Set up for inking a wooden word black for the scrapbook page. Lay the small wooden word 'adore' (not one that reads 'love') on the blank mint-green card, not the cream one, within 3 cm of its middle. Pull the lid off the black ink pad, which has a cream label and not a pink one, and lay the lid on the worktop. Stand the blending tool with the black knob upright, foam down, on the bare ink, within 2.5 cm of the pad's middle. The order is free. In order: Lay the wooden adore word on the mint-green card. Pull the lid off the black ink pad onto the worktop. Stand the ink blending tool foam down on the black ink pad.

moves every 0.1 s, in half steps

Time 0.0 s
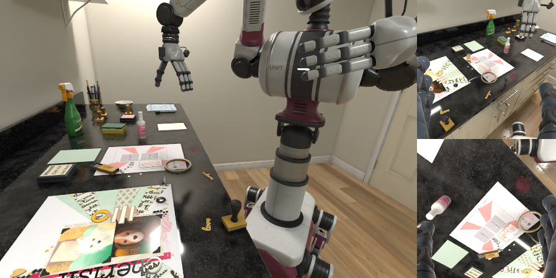C521 R463529458500600500585500447126t500425645i523574647m500574647r477574647e529435433 L549503359415529544547501588126t500576645i523426647m500426647r477426647e671461351

hold
Ri500503499r500503499
Ri500511495r500511495
Ri500517491r500517491
Ri500521487r500521487
Ri500516489r500516489
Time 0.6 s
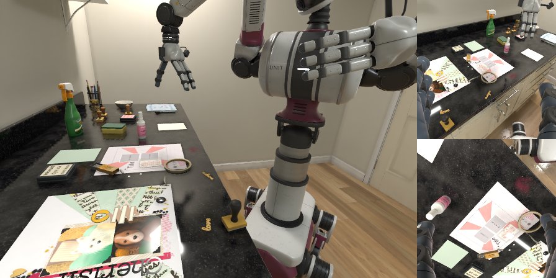C521 R463529458500600500585500447126t500425645i523589639m500574647r477589639e529435433 L549503359415529544547501589126t500576645i523426647m500426647r477426647e671461351

Ri500511492r500511492
Ri500507495r500507495
Ri500505496r500505496
Rt500501500m500499500
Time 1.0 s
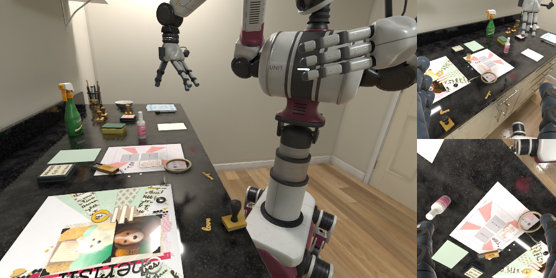C521 R463529458500600500585500447126t500424645i523602629m500574647r477602629e529435433 L549503359415529544547501589126t500576645i523426647m500426647r477426647e671461351

R503504490500496500500t500509500m500491500e505496506
R509510476500488500500t500512500m500488500e511490514
R515520455500480500500t500511500m500489500e515482525
R523528436500472500500t500509499m500490499e517482528
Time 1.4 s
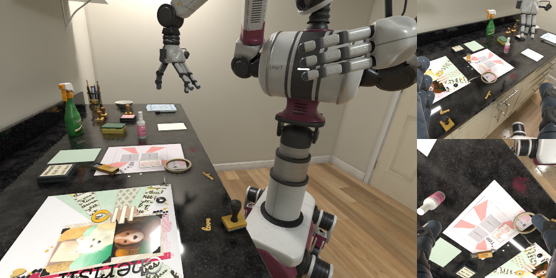C521 R465531453500600500589500454109t500435645i523600632m500562647r477600632e531433435 L549503359415529544547501589126t500576645i523426647m500426647r477426647e671461351

R526534424500464500500t500507499m500489499e515488521
R530534419498462499500t500506500m500489500e512494510
R533536418498460499500t500507500m500488499e507496506
R532536420498460499500t500507500m500487494e504500499
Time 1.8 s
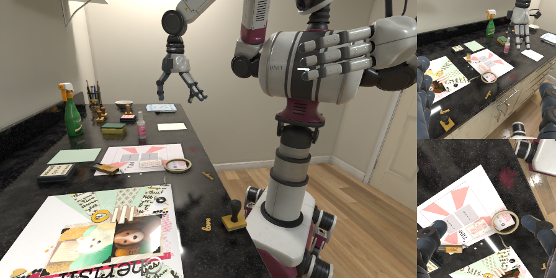C521 R471539437500600501598500479089t500442645i523600632m500549646r477600632e534432437 L549503359415529544547501589126t500576645i523426647m500426647r477426647e671461351

R533538422498460499500t500508500m500488490e496500499
R535538423498462499500t500509500m500487486e495504494
R537540425498462499500t500509498m500489489e496508486
R537540430498460499500t500509495m500489494e494510484
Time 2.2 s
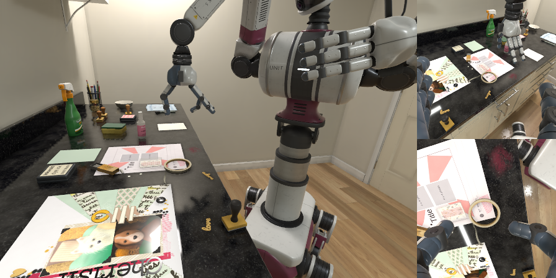C521 R479547421500600501600500507062t500451645i523600632m500531633r477600632e534433435 L549503359415529544546501589126t500576645i523426647m500426647r477426647e671461351

R541542433498460499500t500510491m500491498e487508488
R543544438498460499500t500510489m500495500e482506491
R547544441498462499500t500512488m500497500e486512483
R549546441498462499500t500510492e491518474
